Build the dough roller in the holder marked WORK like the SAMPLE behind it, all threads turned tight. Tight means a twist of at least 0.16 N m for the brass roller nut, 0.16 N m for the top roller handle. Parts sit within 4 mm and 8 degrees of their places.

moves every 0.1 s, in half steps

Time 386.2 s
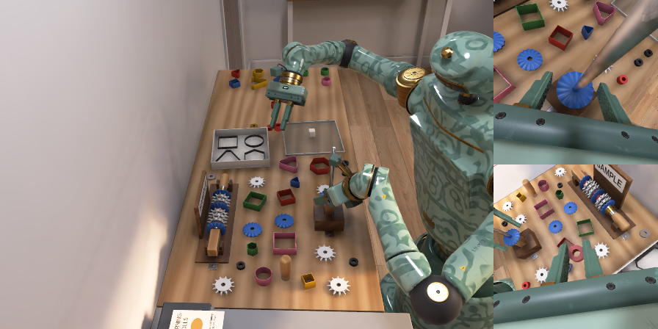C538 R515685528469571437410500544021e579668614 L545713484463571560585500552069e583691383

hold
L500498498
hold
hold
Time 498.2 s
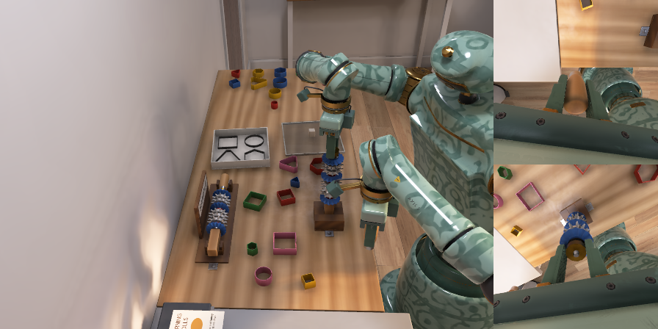C538 R547675483500600501544500590029e541647549 L558688419500600500529500596027e599654364

R500504498498602500500e500500502
R500504498498604500500
R500504498498602500500e500504502
R500504498498602500500
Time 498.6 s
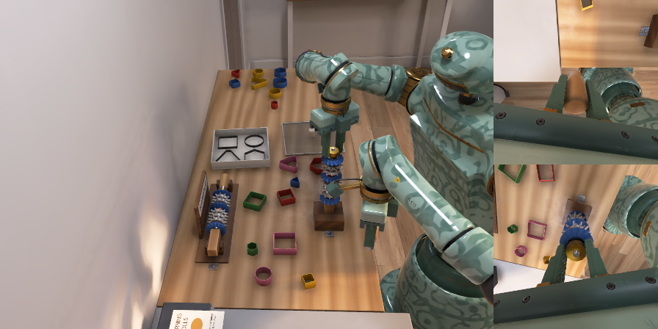C538 R547675482500600501593500536029e541647549 L558688419500600500529500596027e599654364

R500504500498602500500e499504504
R500504500500602500500
R500504500500602500500
R500504500500596500500
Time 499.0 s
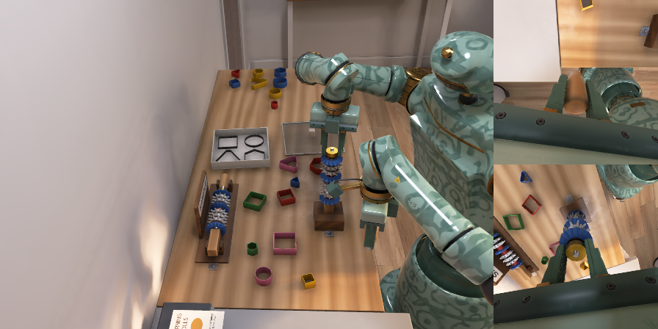C538 R547675482499600500593501464029e540648549 L558688419500600500529500596027e599654364

R500504500498562500500
R502504498498524500510
R502500498
R505494497500494498500
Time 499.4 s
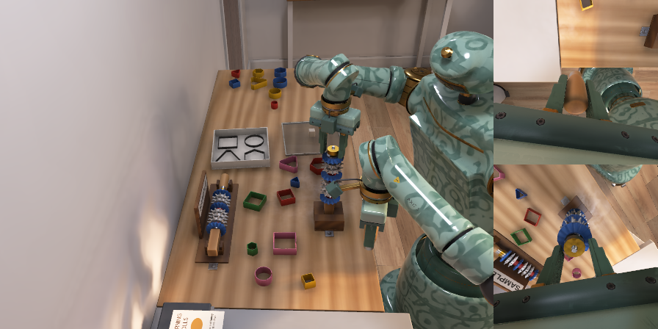C538 R547675482500600500585500447039e540650548 L558688419500600500529500596027e599654364

R504492499500454500500
R504496501500412500500
R502498500500392500500
R500498500500390502500
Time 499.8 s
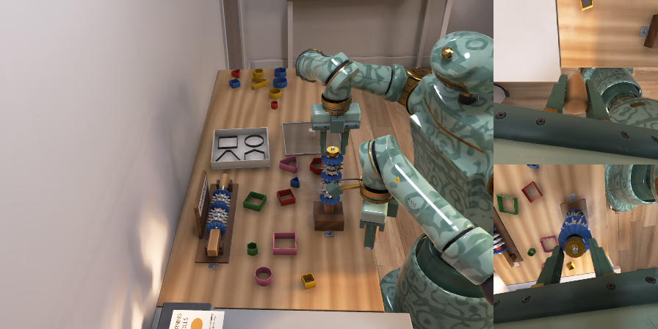C538 R548675482500600500600500507039e541646549 L558688419500600500529500596027e599654364

R502498500500390502500
R502498500500388502500
R502498500500388500500
R502498500500390500500
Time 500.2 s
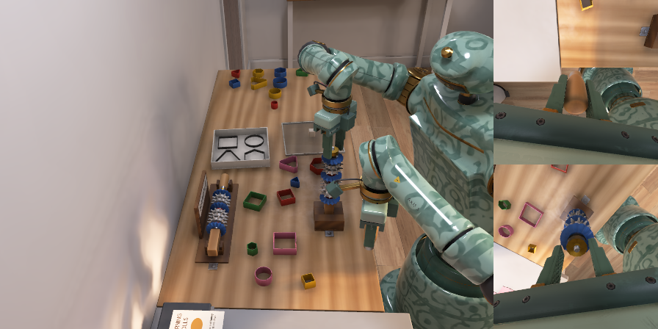C538 R548675482500600500563500578039e543641551 L558688419500600500529500596027e599654364

R502500500500390502500e505486503
R502500500500388502500
R500500500500388502500
R500498500500388502500
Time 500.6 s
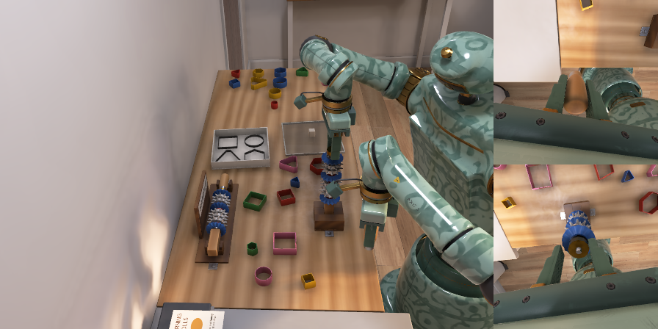C538 R548675482500600500486500599039e544637553 L558688419500600500529500596027e599654364

R502498500502388500500
R502498500502388500500
R502498500500388502500
R502498500500390502500
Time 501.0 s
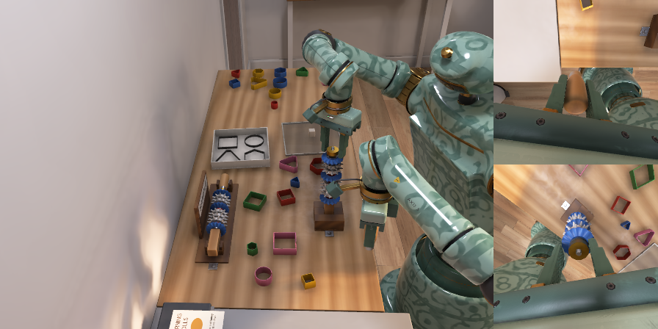C538 R548675482500600500418499557039e546633553 L558688419500600500529500596027e599654364

R502498500500388500500
R500500500500388500500
R500500500500388500500
R502498500500390500500
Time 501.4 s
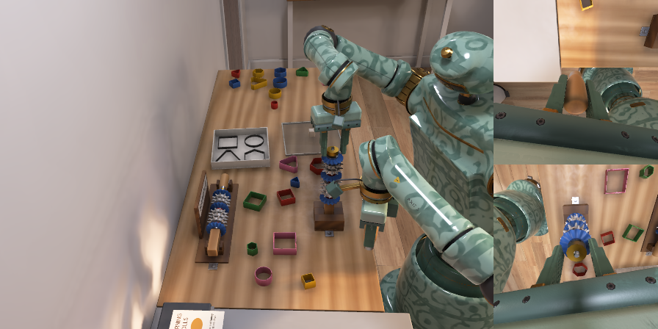C538 R548675482500600500402500478039e547631554 L558688419500600500529500596027e599654364

R502498500500390502500
R502498500500388502500
R500498500500388500500
R500498500500388500500
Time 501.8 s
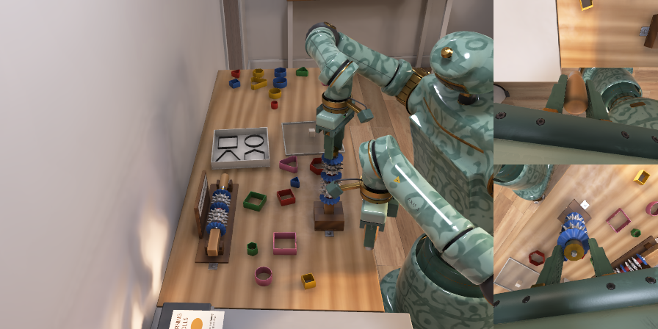C538 R548675482500600500449500414039e548629554 L558688419500600500529500596027e599654364

R502500500500388500500
R502500502500390502500
R502500502500390502500
R502498500502396502500
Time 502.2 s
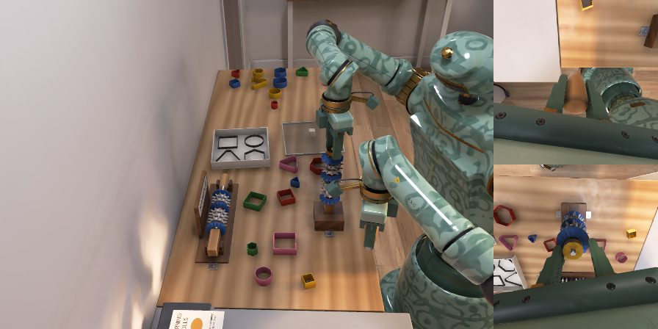C538 R548675482500600500528500404039e549627555 L558688419500600500529500596027e599654364

R500498498502434500500
R500498498500474500500
hold
R502500502
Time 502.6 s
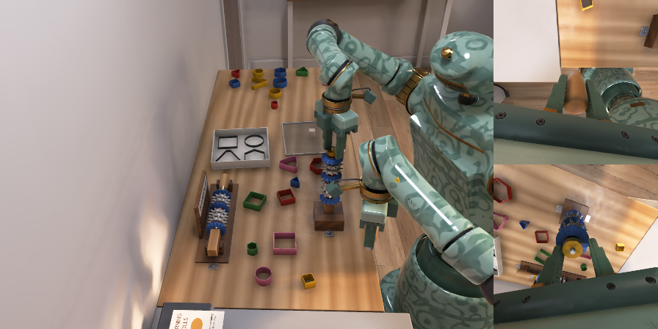C538 R548675482500600500547500412039e550627554 L558688419500600500529500596027e599654364

hold
hold
R502498500500546500485
R502498500500590500500
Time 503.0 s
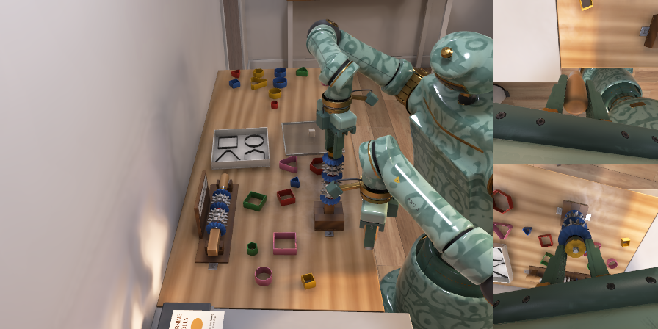C538 R548675482500600500526500404029e549627554 L558688419500600500529500596027e599654364

R502500500500606498500e493512496
R502500500498608498500
R500500500500608500491
R502500500500608500500
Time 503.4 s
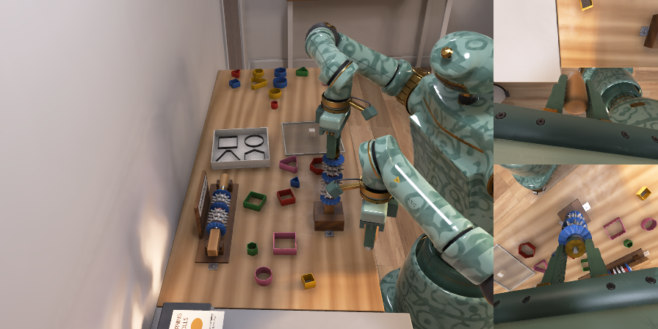C538 R548675482500600501450500413029e548629554 L558688419500600500529500596027e599654364

R502500500498608500500
R502500500498610500500
R502500500500610498500
R502500498500608498500
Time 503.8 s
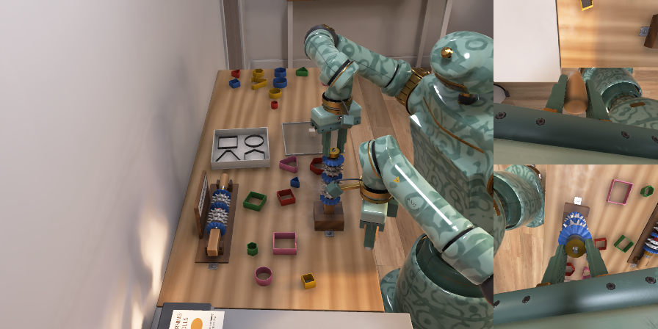C538 R548675482499600500403499476029e548630554 L558688419500600500529500596027e599654364

R502500500498608498500
R502500500498608498500e491518496
R502500500498608498500
R502500500498608498500
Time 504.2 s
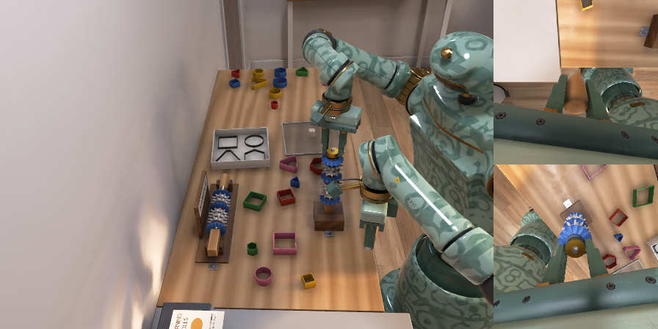C538 R548675482499600500415499552029e546633553 L558688419500600500529500596027e599654364

R502500500498608498500
R502500500498608498500
R502500498498608498500
R502500498498608498500
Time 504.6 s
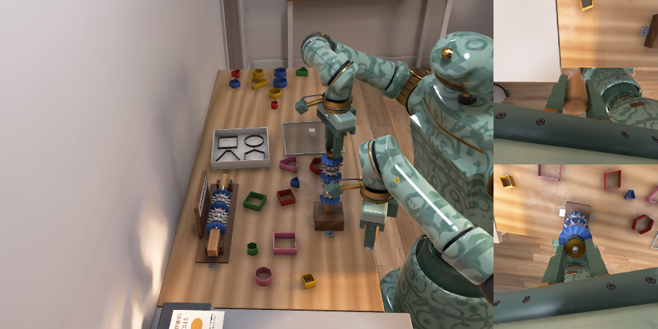C538 R548675482499600501477499597029e545635553 L558688419500600500529500596027e599654364

R502500498498608498500
R502500500497608497500e489528495
R502500500498608500500
R500500500498608500500
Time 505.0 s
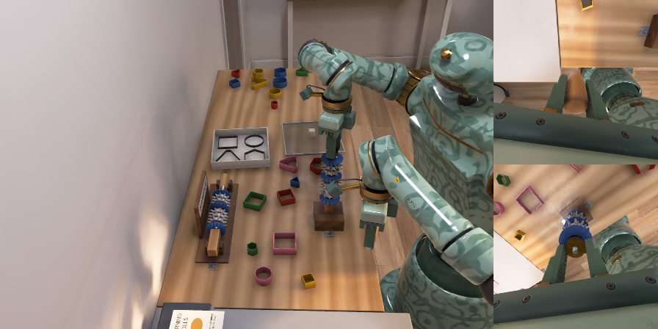C538 R548675482500600501554500584029e543640552 L558688419500600500529500596027e599654364

R502500498498608500500
R502500500498608500500
R500500500500608500500
R500500500500608498500
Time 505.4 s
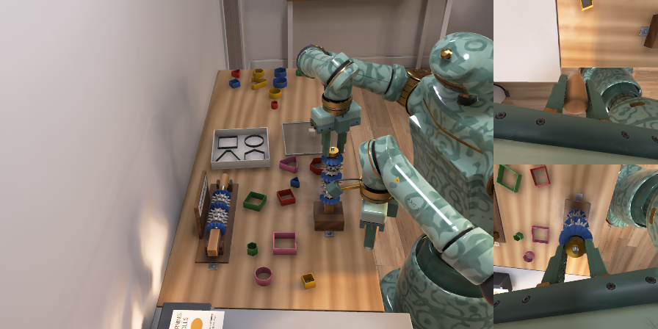C538 R548675482499600500598501520029e542643550 L558688419500600500529500596027e599654364

R502500500500608498500
R504500501498600498500e492528488
R504500501498564498500
R502500500500516498510
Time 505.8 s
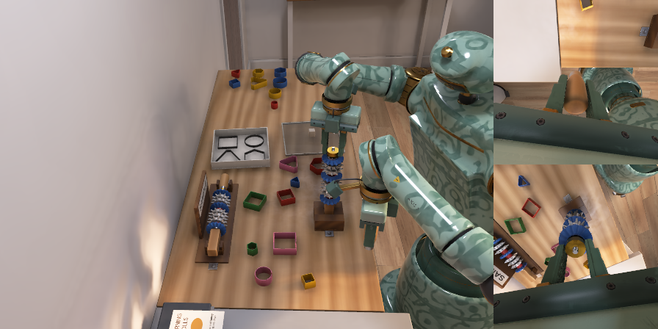C538 R548675482499600500593501464029e541647549 L558688419500600500529500596027e599653364

R502500500500458498509
R502500498500412500500
R502498500500392500500
R502498500500388500500
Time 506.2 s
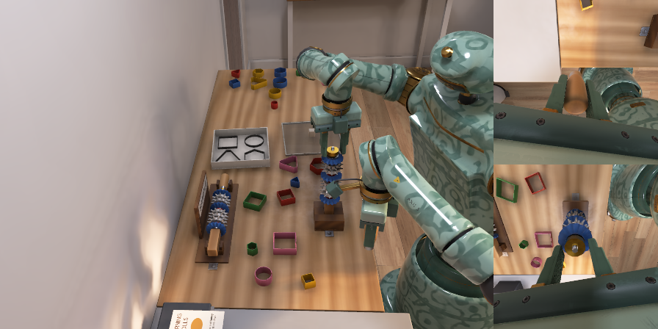C538 R548675482500600500597500525038e542644550 L558688419500600500529500596027e599654364

R502498500500388500500
R502498500500388500500
R502498500500386502500
R500498500500388502500
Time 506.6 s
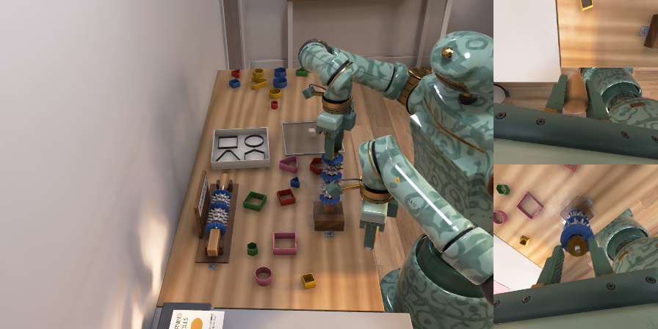C538 R548675482500600500546500589038e543639552 L558688419500600500529500596027e599654364

R500498500500388500500
R502498500500388500500
R502500500500388502500e505488503
R502498500500386502500
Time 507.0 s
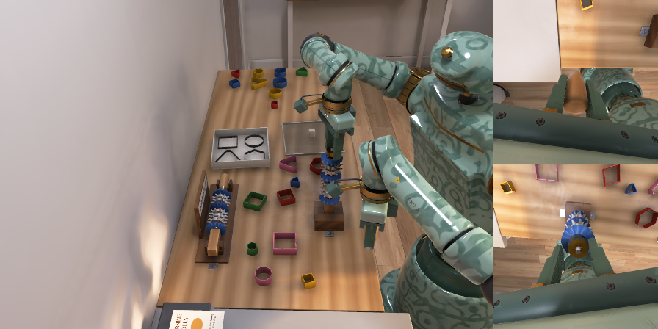C538 R548675482500600500466500594038e545636553 L558688419500600500529500596027e599654364

R502498500500388502500
R502498500500386500500
R500500502500388500500
R500498500500388502500
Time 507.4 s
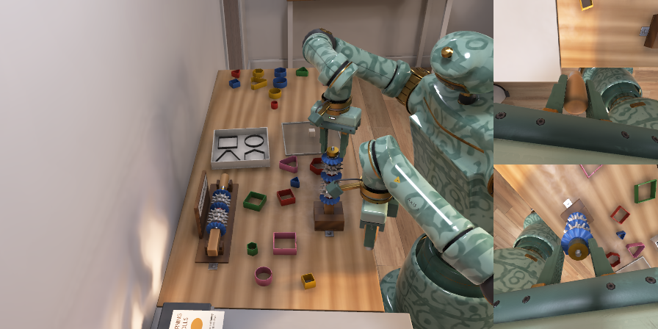C538 R548675482500600500408500539038e546633553 L558688419500600500529500596027e599654364

R502498500500388502500
R502498500500388502500
R502500500500386500500
R502498500500386500500
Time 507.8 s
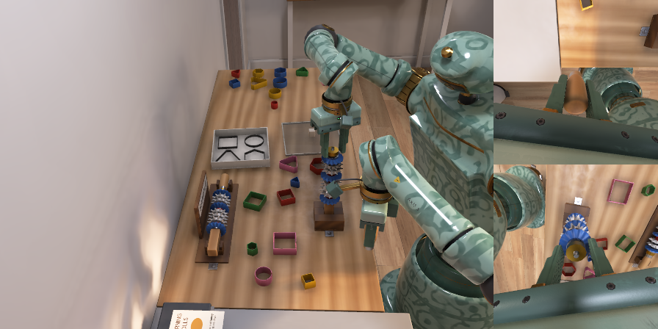C538 R548675482500600500409500457038e548630554 L558688419500600500529500596027e599654364

R502498500500388502500
R500498500500388502500
R500500500502388500500
R502500500502388500500
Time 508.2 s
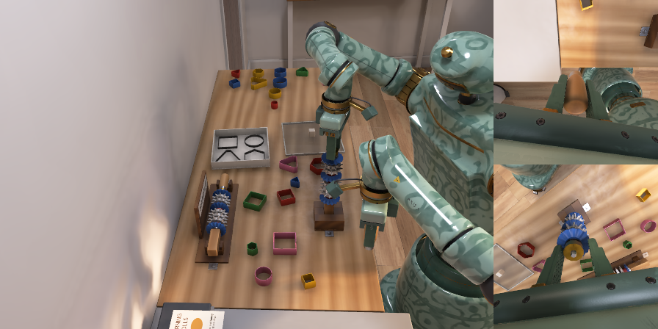C538 R548675482500600500470500405038e549628554 L558688419500600500529500596027e599654364

R502500500500386502500
R502498500500386502500
R500498500500388500500
R500498500500396500500
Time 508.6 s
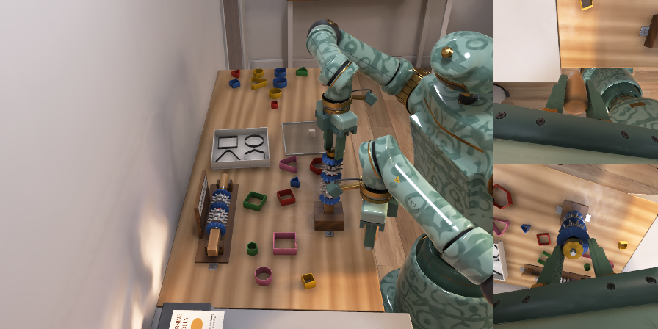C538 R548675482500600500550500413038e549627554 L558688419500600500529500596027e599654364

R502498500500434500500
R502498502500474500500
R502500500
hold
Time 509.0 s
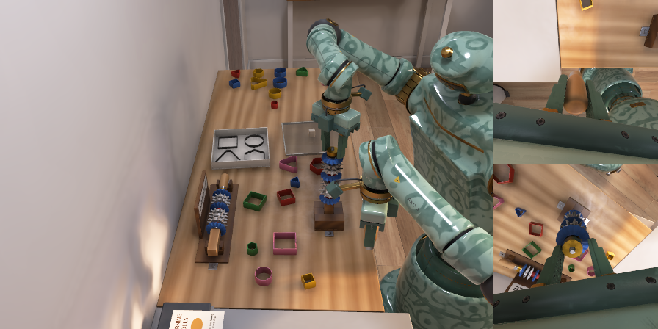C538 R548675482500600500566500425038e550627555 L558688419500600500529500596027e599654364

hold
hold
R502498500500546500486
R502498500500592500500
R502500500500612500500e494510499
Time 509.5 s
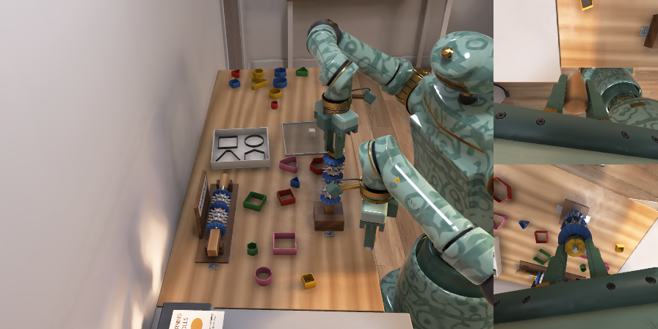C538 R548675482500600500539500408029e549627554 L558688419500600500529500596027e599654364

R502500500500614500492
R500500500500614498500
R500500500500612498500
R502500500500612500500
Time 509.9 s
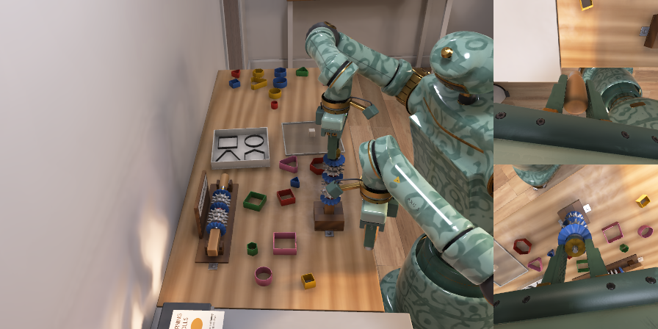C538 R548675482500600500458500409029e548629554 L558688419500600500529500596027e599654364

R502500500500614500500
R502500500498612498500
R502500500498612498500
R502500502500614498500e492516500
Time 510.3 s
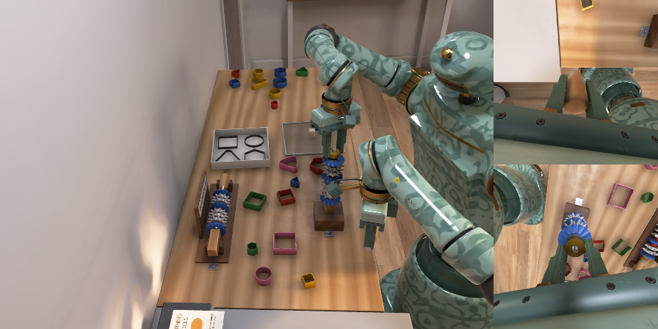C538 R548675482500600500405500469029e548630554 L558688419500600500529500596027e599654364

R502500500500614498500
R502498500500612498500
R502498500498612498500
R502498500498614500500
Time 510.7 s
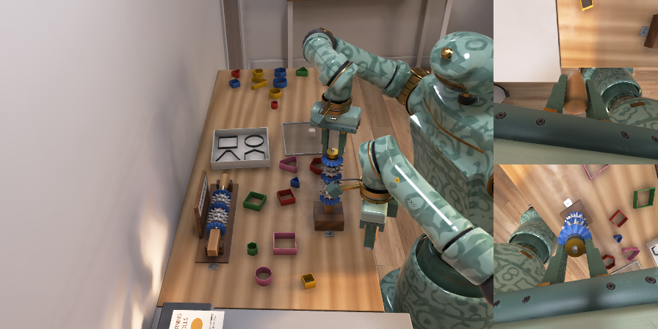C538 R548675482500600500413499550029e546633553 L558688419500600500529500596027e599654364

R502500500498612500500
R502500498498612498500
R502500498498612498500
R500500500498614498500e489520495
